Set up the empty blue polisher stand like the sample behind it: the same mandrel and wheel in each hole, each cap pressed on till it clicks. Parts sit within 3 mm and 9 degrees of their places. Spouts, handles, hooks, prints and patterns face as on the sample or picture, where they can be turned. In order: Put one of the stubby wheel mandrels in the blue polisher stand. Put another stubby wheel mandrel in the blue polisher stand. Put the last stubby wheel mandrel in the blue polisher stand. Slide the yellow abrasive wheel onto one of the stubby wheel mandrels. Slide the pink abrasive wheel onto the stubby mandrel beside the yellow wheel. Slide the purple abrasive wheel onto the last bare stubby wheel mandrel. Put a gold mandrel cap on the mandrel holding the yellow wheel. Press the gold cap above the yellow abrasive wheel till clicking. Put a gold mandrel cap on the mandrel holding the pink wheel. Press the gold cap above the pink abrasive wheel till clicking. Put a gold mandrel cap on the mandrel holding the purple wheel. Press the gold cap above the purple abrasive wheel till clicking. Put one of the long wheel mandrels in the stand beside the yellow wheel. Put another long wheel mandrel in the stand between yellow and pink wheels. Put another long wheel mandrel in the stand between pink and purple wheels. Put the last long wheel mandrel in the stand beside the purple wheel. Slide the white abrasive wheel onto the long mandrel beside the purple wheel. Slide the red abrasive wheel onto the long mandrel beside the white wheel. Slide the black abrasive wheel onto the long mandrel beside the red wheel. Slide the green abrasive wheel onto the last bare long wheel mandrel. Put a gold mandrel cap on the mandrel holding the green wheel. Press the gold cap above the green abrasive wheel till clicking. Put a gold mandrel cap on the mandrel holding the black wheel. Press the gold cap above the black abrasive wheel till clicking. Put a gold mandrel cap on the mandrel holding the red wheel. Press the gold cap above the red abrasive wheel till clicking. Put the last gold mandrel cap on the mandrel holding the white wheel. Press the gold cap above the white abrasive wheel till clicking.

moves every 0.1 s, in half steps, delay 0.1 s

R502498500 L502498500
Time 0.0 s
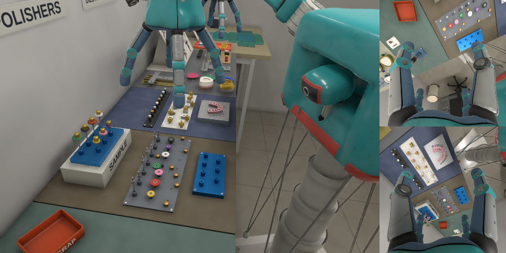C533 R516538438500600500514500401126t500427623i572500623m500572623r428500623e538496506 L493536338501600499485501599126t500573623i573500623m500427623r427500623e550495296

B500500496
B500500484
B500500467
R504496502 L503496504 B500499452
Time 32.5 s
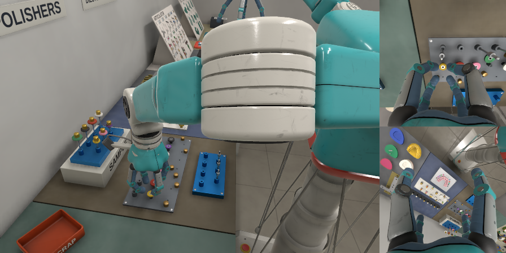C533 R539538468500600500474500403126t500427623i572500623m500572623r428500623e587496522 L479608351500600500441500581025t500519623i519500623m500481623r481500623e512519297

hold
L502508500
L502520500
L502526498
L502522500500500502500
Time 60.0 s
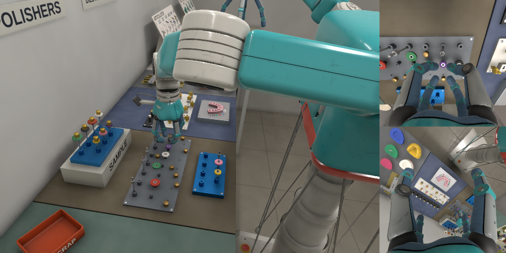C533 R539538468500600500474500403126t500427623i572500623m500572623r428500623e587496522 L486607397501600499441501581026t500519624i520500624m500480624r480500623e506524334

L502502500
hold
hold
hold
L502508500
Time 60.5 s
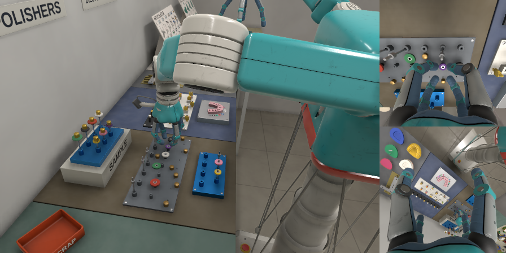C533 R539538468500600500474500403126t500427623i572500623m500572623r428500623e586496522 L486609397501600500441501581026t500519624i520500624m500480624r480500623e506525334

L502520500
L504524500
L502520500
L502514498
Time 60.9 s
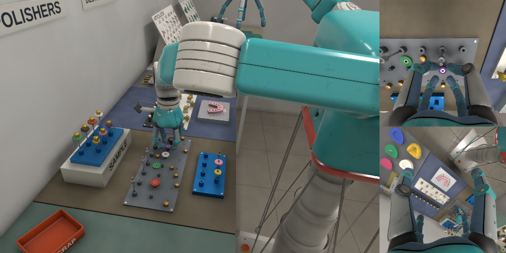C533 R539538468500600500474500403126t500427623i572500623m500572623r428500623e586496522 L486613398501600500441501581026t500519624i520500624m500480624r480500623e505527335

L502508498500500502500t500495500i495500500m500505500r504500500
Lt500494500i494500500m500506500r505500500
Lt500494500m500506500r505500500
Lt500494500i494500500m500507500r506500500
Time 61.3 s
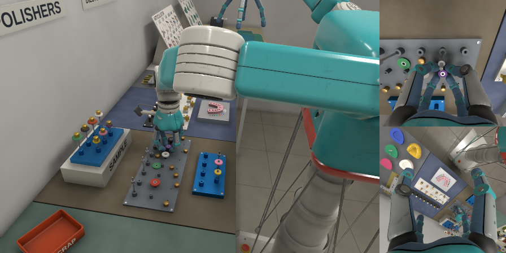C533 R539538468500600500474500403126t500427623i572500623m500572623r428500623e586496522 L486615397500600500441500581018t500515624i516500624m500484624r483500623e505529335

Lt500499499i494500499m500507499r506500499
Li498500499m500502499r506500500
Lt500495498i495500498m500507497r504500498
L500496500t500492497i492500496m500509495r506500496
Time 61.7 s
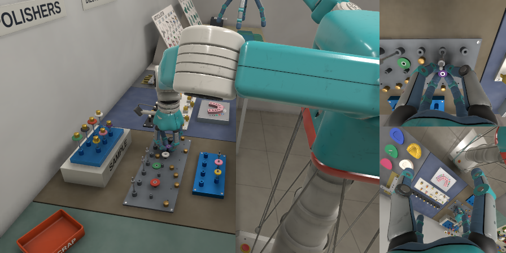C533 R539538468500600500474500403126t500427623i572500623m500572623r428500623e586496522 L486615397500600500441500581015t500514624i514500624m500486625r486500624e505529335

L500488500
L502478500
L504462498m500508496
L508450497
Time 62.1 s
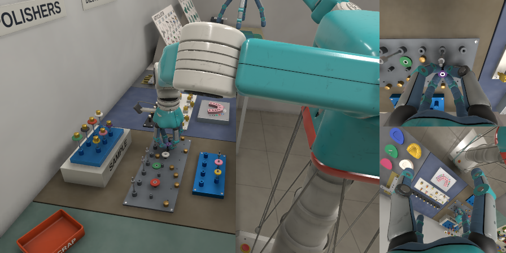C533 R539538468500600500474500403126t500427623i572500623m500572623r428500623e586496522 L486612398500600499441500581013t500513624i513500624m500486624r486500623e505527335

L525436489
L549432480
L572452470
L589478462
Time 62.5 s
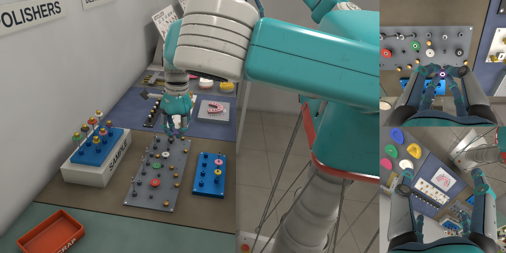C533 R539538468500600500474500403126t500427623i572500623m500572623r428500623e586496522 L493599395499600500441500581013t500513624i513500624m500486624r486500623e506518330

L596492459e510464467
L594498459
L587502466
L572508470
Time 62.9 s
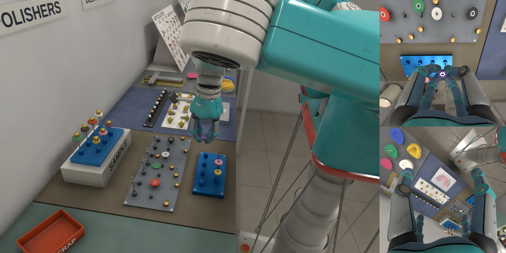C533 R540538468500600500474500403126t500427623i572500623m500572623r428500623e586496522 L513598386499600500441500581013t500513624i513500624m500486624r486500623e508511323

L549512480
L527512489
L513508495
hold
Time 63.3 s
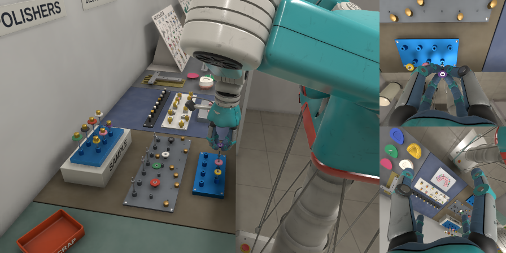C533 R539538468500600500474500403126t500427623i572500623m500572623r428500623e586496522 L522601383500600500441500581013t500513624i513500624m500486624r486500623e509511321

hold
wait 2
L500500500
L498504500
L498508500
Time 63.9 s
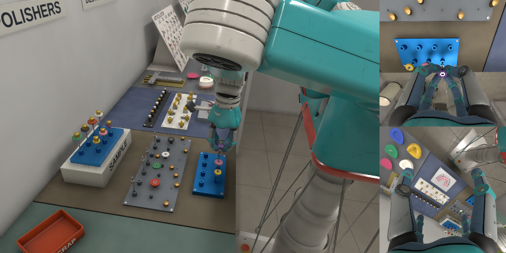C533 R540538468500600500474500403126t500427623i572500623m500572623r428500623e586496522 L522601383500600500441500581013t500513624i513500624m500486624r486500623e508511321

L500508500
L502508498
L502510498
L502510500
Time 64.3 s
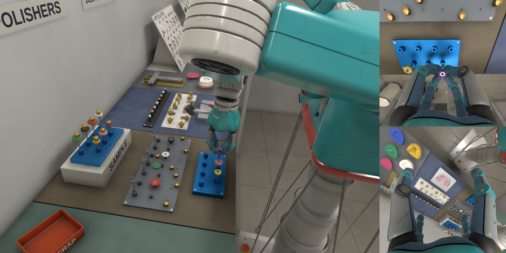C533 R539538468500600500474500403126t500427623i572500623m500572623r428500623e586496522 L522604382500600500441500581013t500513624i513500624m500486624r486500623e508513322

L500510500
L502508500
L502506500
L502504500
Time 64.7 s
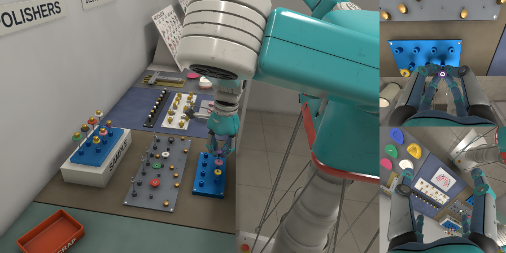C533 R539538468500600500474500403126t500427623i572500623m500572623r428500623e586496522 L522606382500600500441500581013t500513624i513500624m500486624r486500623e507514322

L502502500
hold
hold
L502498500t500495498i493501497m500507497r504501499
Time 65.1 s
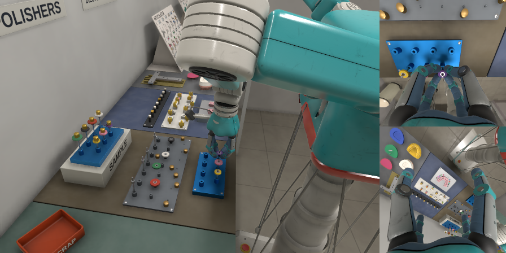C533 R539538468500600500474500403126t500427623i572500623m500572623r428500623e586496522 L522607383500600500441500581013t500513624i513500624m500486624r486500623e507515323

Lt500498499i497500499m500503499r502500500
Lt500501500i501500500m500499500r499500500
Lt500502500i502500500m500498500r499500499
Lt500503500i503500500m500497500r497500499
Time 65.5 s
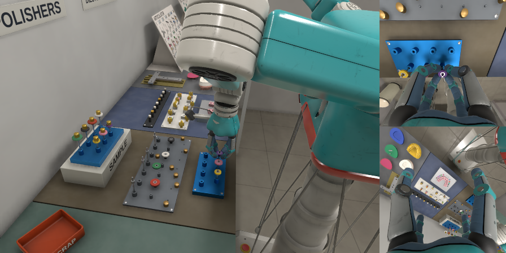C533 R539538468500600500474500403126t500427623i572500623m500572623r428500623e586496522 L522607383500600500441500581015t500514624i514500624m500485624r485500623e507515323

Lt500504500i504500500m500496500r496500500
Lt500504499m500496499r495500500
Lm500498499r498500500
Li501500499
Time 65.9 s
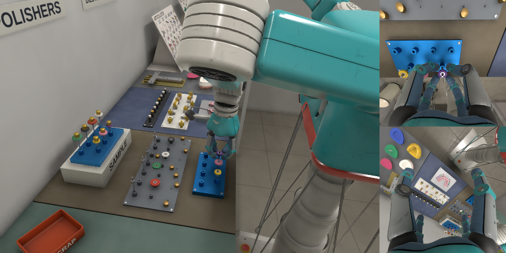C533 R539538468500600500474500403126t500427623i572500623m500572623r428500623e586496522 L522607383500600500441500581023t500518624i518500624m500482624r481500623e507515323

hold
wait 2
L502494500
L502490500
L502478500
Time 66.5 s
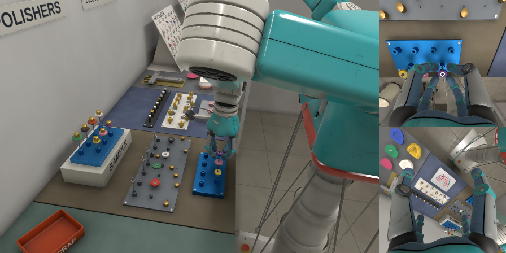C533 R539538468500600500474500403126t500427623i572500623m500572623r428500623e586496522 L522607383500600500441500581024t500519623i518500623m500481623r481500623e507515323

L498470498t500498500i498500500m500502500r502500500
L490466487t500497499i495500499m500505498r504500499
L477466471500502500500t500498500i499500500m500502500r502500500
L459474453500504500500t500497499i496500499m500504499r503500499e513482441
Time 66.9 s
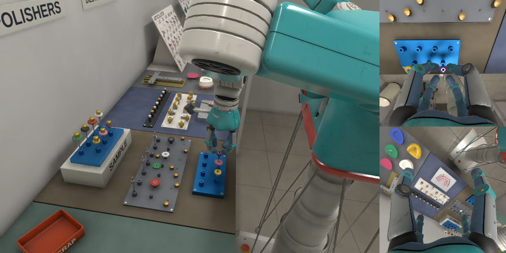C533 R540538468500600500474500403126t500427623i572500623m500572623r428500623e586496522 L521602382500600500441500581021t500517623i517500623m500483623r483500623e508512320

L445486437500504500500t500501501i501500501m500499501r499500501e516490429
L436494430t500500501r499500501e519498428
L434498428500504500500r499500501
L436498428
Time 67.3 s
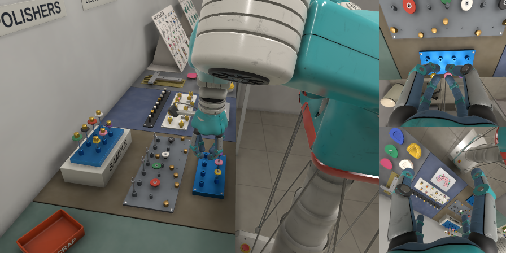C533 R540538468500600500474500403126t500427623i572500623m500572623r428500623e586496522 L510599369500600500443500582019t500517623i516500623m500484623r483500623e512510306

L436498428500504500500
L436504430
L441514435498502502500
L456530450498504502500
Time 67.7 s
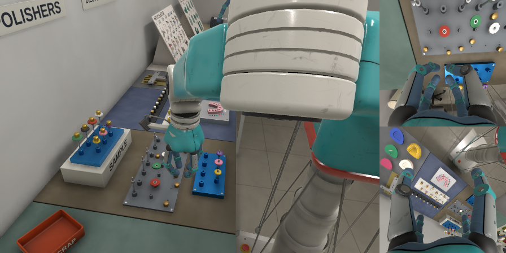C533 R540538468500600500474500403126t500427623i572500623m500572623r428500623e587496522 L496599354500600500445500584019t500516624i516500623m500484623r483500623e517512292

L472544466500504500500
L486538484500504500500
L495526495e493508507
L500512500500502502500
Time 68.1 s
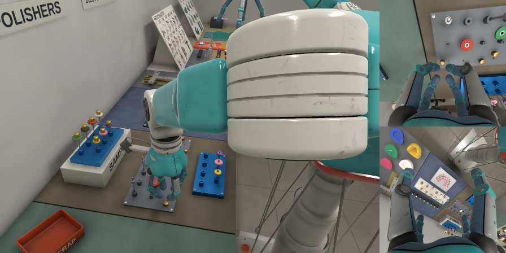C533 R539538468500600500474500403126t500427623i572500623m500572623r428500623e587496522 L489607346501600500448501585019t500516624i516500623m500484623r483500623e517517289

hold
hold
hold
hold
L502506500
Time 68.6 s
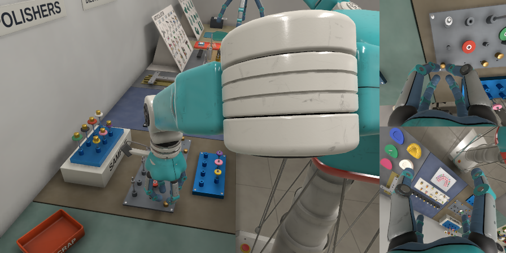C533 R539538468500600500474500403126t500427623i572500623m500572623r428500623e587496522 L489609346500600499448500586019t500516624i516500623m500484623r483500623e516517290

L502518500
L502524498
L502520500
L502514500
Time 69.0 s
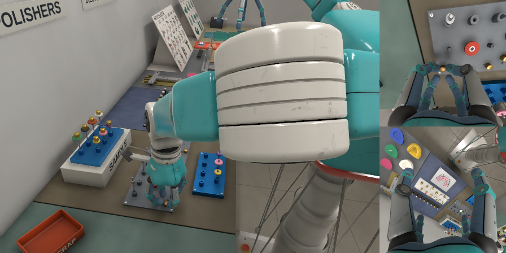C533 R539538468500600500474500403126t500427623i572500623m500572623r428500623e587496522 L489613346500600499448500586019t500516624i516500623m500484623r483500623e515519291

L500510500
hold
L502500498
hold
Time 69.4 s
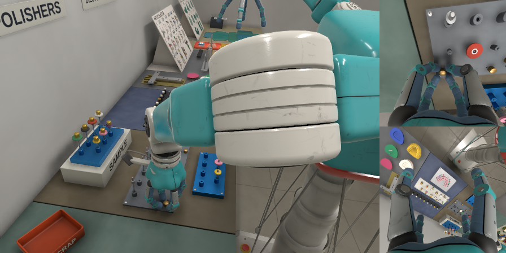C533 R539538468500600500474500403126t500427623i572500623m500572623r428500623e587496522 L489616346500600500448500586019t500516624i516500623m500484623r483500623e515521292

hold
hold
L500502500
L500506500
L502498500
